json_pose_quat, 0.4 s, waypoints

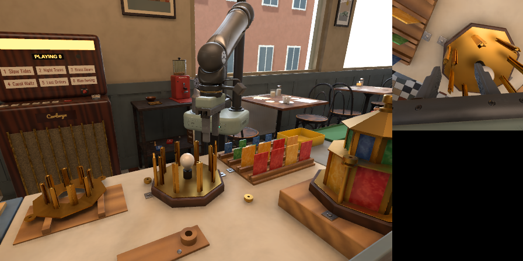R 517 248 151, 0 0 -100, 100 -2 0, 54. Base. Camera 1059 485 362, -84 -45 -32, -46 89 -2
{"arm": {"position": [0.517, 0.248, 0.151], "rotation": [0.000, 0.713, 0.701, 0.001], "gripper": 0.054}, "base": [0.000, 0.000, 0.000]}

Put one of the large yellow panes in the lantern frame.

{"arm": {"position": [0.463, 0.296, 0.142], "rotation": [0.001, 0.501, 0.866, 0.000]}}
